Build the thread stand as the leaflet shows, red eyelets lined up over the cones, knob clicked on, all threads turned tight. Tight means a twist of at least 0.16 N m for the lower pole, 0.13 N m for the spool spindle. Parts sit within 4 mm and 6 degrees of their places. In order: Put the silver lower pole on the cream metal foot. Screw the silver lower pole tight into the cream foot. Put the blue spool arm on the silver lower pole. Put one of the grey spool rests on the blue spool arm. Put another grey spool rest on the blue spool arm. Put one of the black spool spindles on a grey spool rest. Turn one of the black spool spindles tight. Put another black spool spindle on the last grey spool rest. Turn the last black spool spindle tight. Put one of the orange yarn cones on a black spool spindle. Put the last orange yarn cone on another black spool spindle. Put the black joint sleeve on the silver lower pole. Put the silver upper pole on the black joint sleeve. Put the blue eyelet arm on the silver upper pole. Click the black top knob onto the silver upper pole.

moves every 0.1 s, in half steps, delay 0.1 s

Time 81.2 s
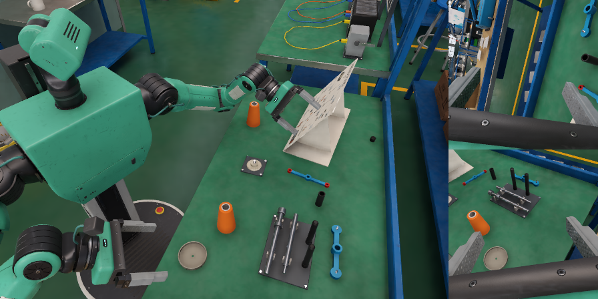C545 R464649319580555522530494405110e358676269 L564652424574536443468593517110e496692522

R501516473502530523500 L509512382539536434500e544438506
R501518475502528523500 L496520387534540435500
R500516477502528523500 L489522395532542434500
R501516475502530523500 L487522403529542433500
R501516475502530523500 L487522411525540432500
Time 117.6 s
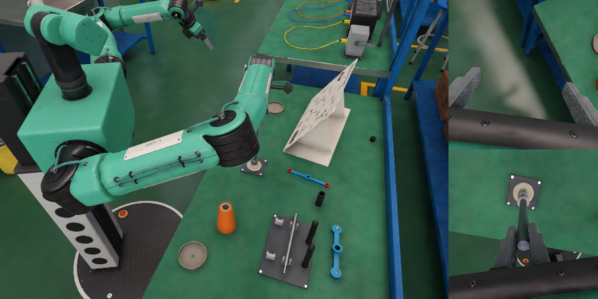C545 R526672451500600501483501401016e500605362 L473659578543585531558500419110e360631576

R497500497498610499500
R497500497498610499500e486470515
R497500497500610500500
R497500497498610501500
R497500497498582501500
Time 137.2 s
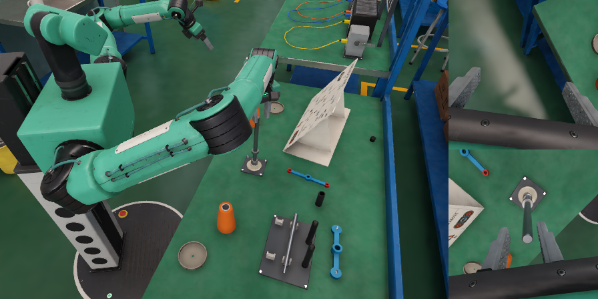C545 R531664445506600502413506450036e497596358 L473659578543585531558500419110e361631576

R555524426501454482503
R559534419503450480500
R559534419502448478500
R559534419502448478500
R559536421501448480500
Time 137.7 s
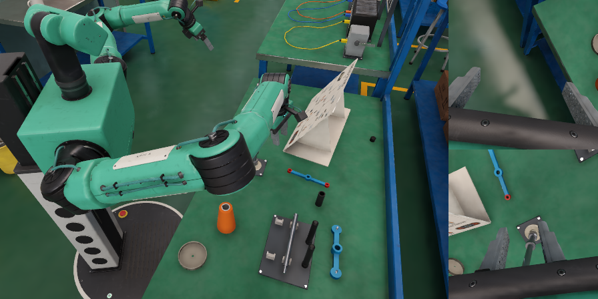C545 R547672425522597509447520418039e497603336 L473659578543585531558500419110e360631576

R559534421501448480500e490538421
R559534421502448478503e486538422
R559534421502448478500
R557534420501450480500
R557534420503450480500
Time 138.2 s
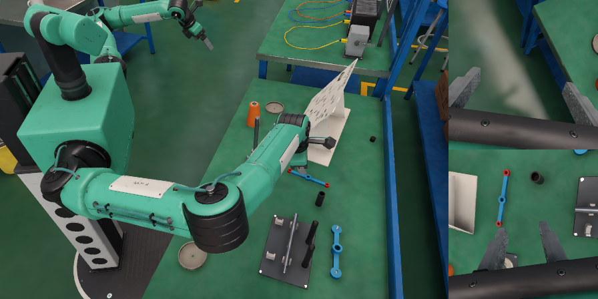C545 R563682403533592524496526404042e494615315 L473659578543585531558500419110e360631576

R557534420504448478500
R556534422502448478500
R555534422502448478500
R551532421502448478500
R545532417502448478503
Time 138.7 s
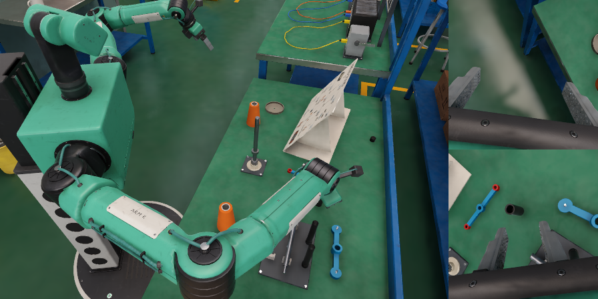C545 R579692382534584542546524414042e488632301 L473659578543585531558500419110e360631576

R534532414502446478500
R520534410502446478500
R509532407502448478500
R501532405502448478500
R498534408501450480500
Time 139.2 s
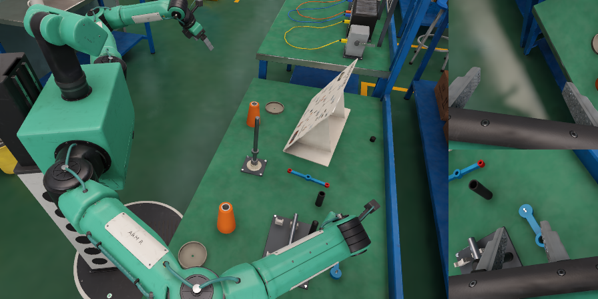C545 R584701357526577558584511447045e483648293 L473659578543585531558500419110e360631576

R497536418503454482500
R498536439502464484500
R499534458501474488500
R498526479500486494500
R500518494499494498500
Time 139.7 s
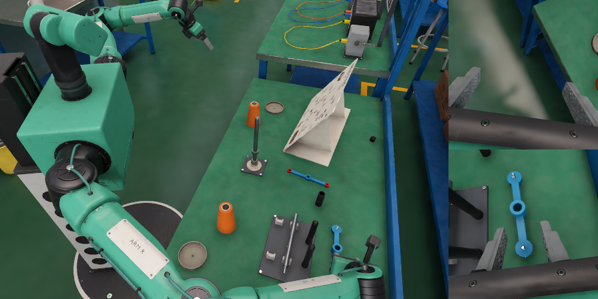C545 R584710342517574565596500474045e483656295 L474659578543585531558500419110e360631576

R500510500
hold
hold
hold
R495502503
R492510508500502500500e497496497
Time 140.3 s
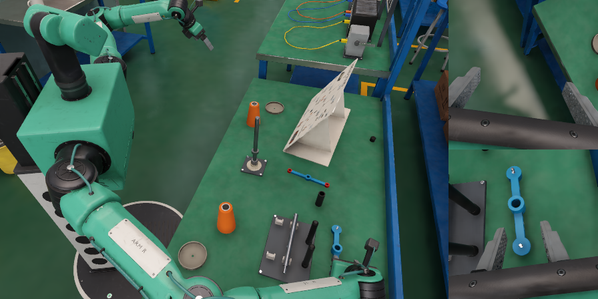C545 R584712343517574565597500475045e483657295 L473659578543585531558500419110e360631576

R491520512
R491526516500502500500
R492538521502502501500
R499542520
R501540519500502500500
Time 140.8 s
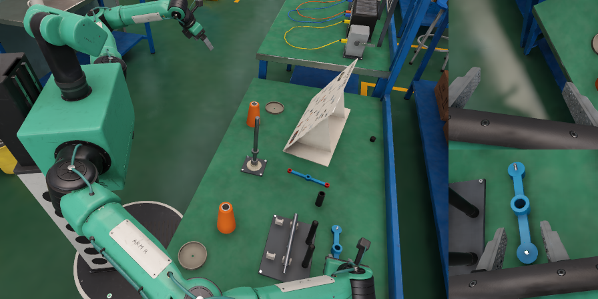C545 R582721348518574565596500473045e483660296 L473659578543585531558500419110e360631576

R502532517
R499524512
R500514506
R499504502
hold
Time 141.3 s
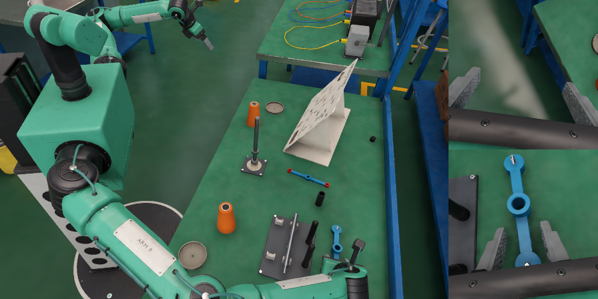C545 R583727350519574564596500472045e484663298 L473659578543585531558500419110e360631576

R498500499
hold
hold
hold
R499498498500500500460
R499498498500500500460
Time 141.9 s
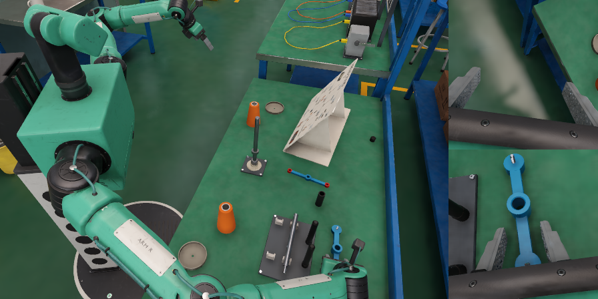C545 R583727350519574564596500472041e484663299 L473659578543585531558500419110e360631576

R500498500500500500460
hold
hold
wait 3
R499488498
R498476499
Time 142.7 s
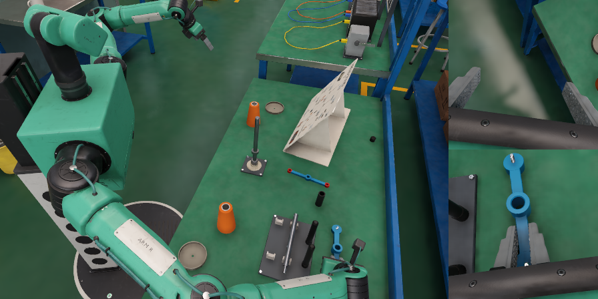C545 R583726350518574564596500472015e484663299 L474659578543585531558500419110e360631576

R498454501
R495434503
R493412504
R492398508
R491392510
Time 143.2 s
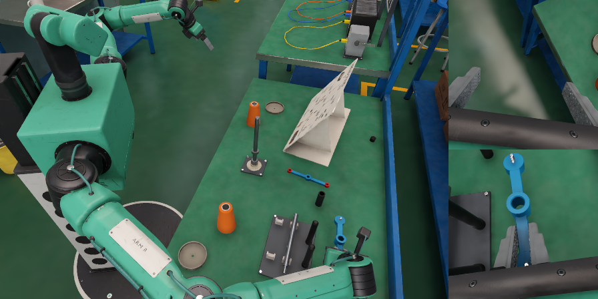C545 R582708352519574564596500472015e483654294 L473659578543585531558500419110e360631576

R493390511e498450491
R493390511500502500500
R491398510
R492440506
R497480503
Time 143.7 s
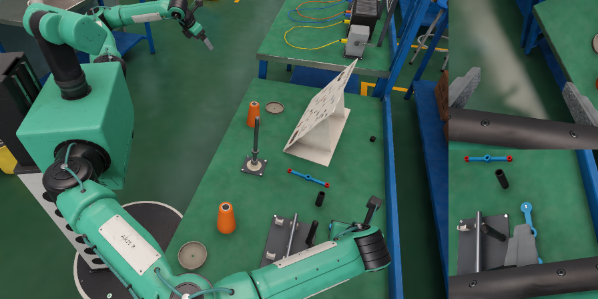C545 R580682355519574564596500471000e481643291 L473659578543585531558500419110e360630576

hold
R499500498500500500510
R497506495
R497518489500498500526
R499540481
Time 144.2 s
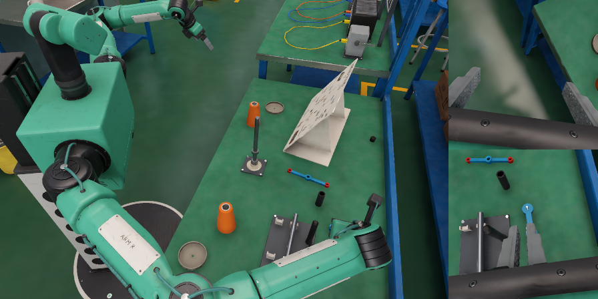C545 R580684354519575564596500472030e481644291 L473659578543585531558500419110e360630576

R501558475500498500516
R502574471500496500500
R502582469501496498500
R501578475502496499500
R500566484
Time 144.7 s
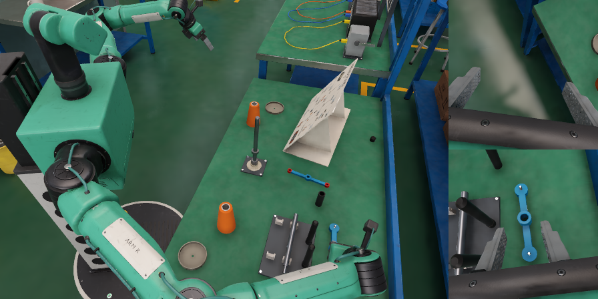C545 R581704347517574565597500475046e481653293 L473659578543585531558500419110e360630576

R500546494500498500500
R500528500
R499512502
hold
hold
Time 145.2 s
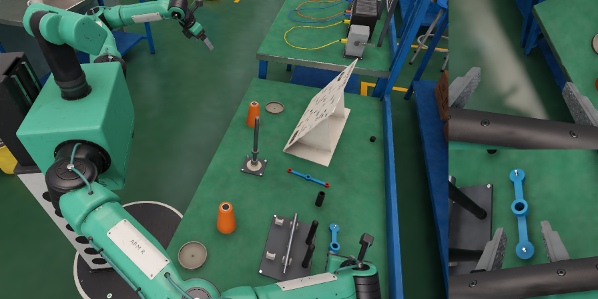C545 R582711346516574565597500476046e482656294 L473659578543585531558500419110e360630576

R498504501
R497512503500502500500
R496524507500504500500
R495534511
R496542515498504499500
R498542516
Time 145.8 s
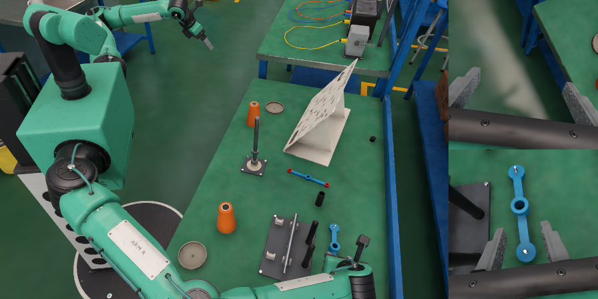C545 R581718348518574565596500474046e482660295 L473659578543585531558500419110e360630576

R498538514500502500500
R501530513e508508515
R502520509e507502512
R501510504e506506510
R499504502
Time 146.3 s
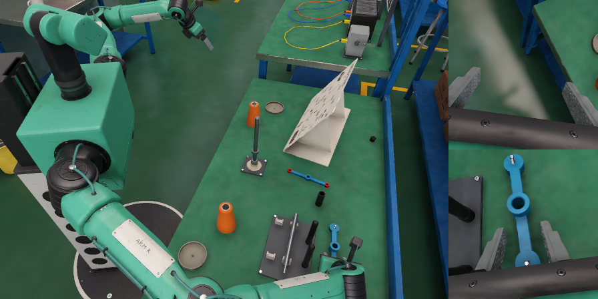C545 R582726352519575564596500472046e484662298 L473659578543585531558500419110e360631576

hold
hold
hold
R496498499500500500460
R496498499500500500460
R498498499501500498460
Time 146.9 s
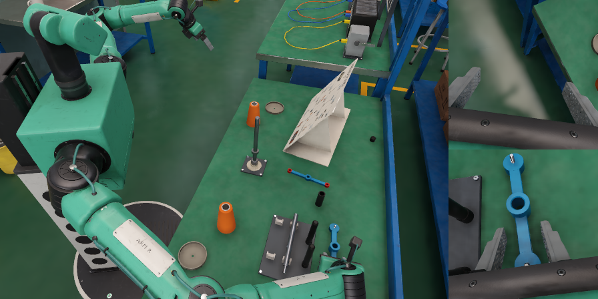C545 R582727352518575564596500472025e484662298 L473659578543585531558500419110e360631576

R498498499501500498475
hold
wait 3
R498490499
R498478499
R498454499
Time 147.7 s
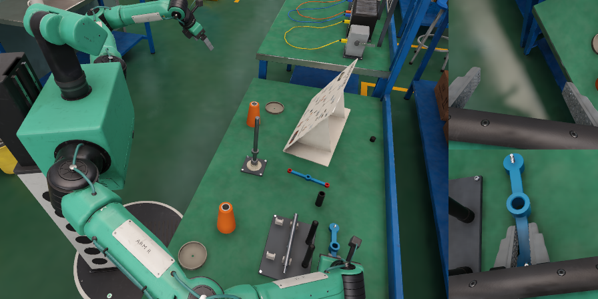C545 R582725352519575564596499472015e483662297 L474659578542585531558500419110e360631576

R498434501
R496412507
R494400509
R494392509
R492392508
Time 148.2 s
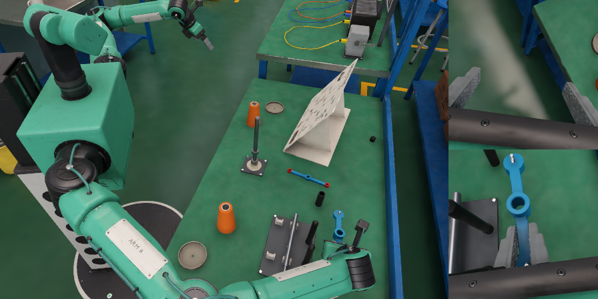C545 R581703354519575564596499472015e482652292 L473659578543585531558500419110e360631576

R492390508e502452494
R493390511e499448496
R492388512502502501500e502454501
R491392512e500460500
R490394514
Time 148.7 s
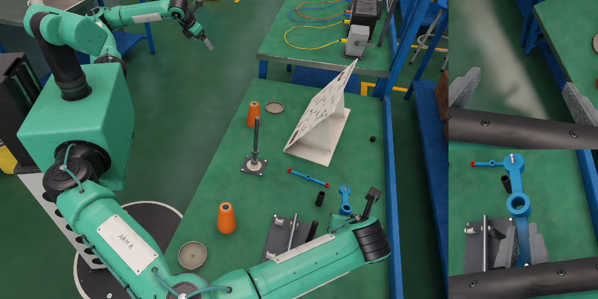C545 R579673357519574564596500471015e481639291 L474659578543585531558500419110e360630576

R484408521500500500500
R477426537
R469444554
R456468571
R448484583
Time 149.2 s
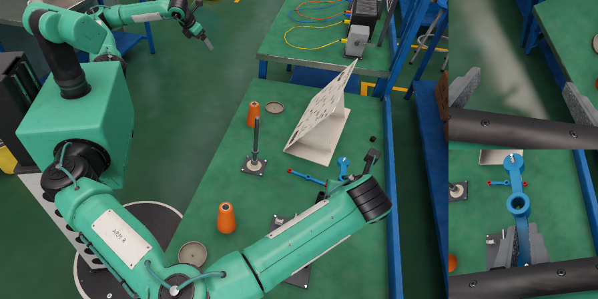C545 R572656369519575564596500471015e481632291 L473659578542585531558500419110e360629576

R445494589500502500500
R442494590e508488510
R442496592e507482512
R442498592
R444496592502500499500
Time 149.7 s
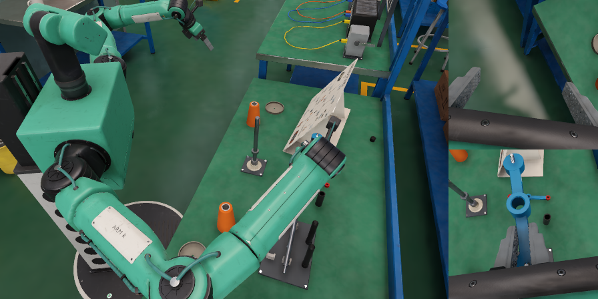C545 R557656394520575563595500470015e482628294 L473659578543585531558500419110e360631576

R444494591
R442496590
R442498590e526478540
R442498592500502500500e527474545
R444496591e528476549
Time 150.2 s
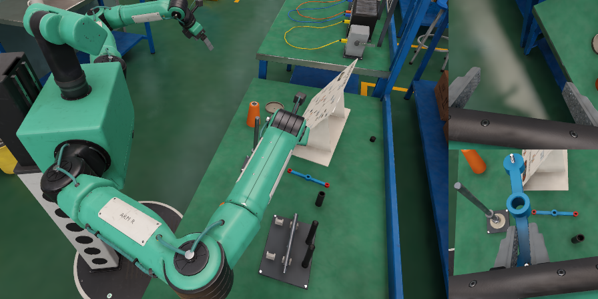C545 R543655420521575563595500469015e489623303 L473659578542585531558500419110e360630576

R446500585e527476553
R450500578e524478550
R461506560e520490541
R472510542e514492531
R484510522e509498519
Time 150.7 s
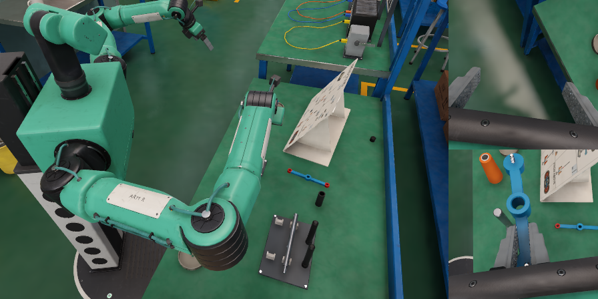C545 R532658439521575563595500469015e494618315 L473659578543585531558500419110e360630576

R490506508
R496504499
hold
hold
hold
R489498501502500501500 Le508512502
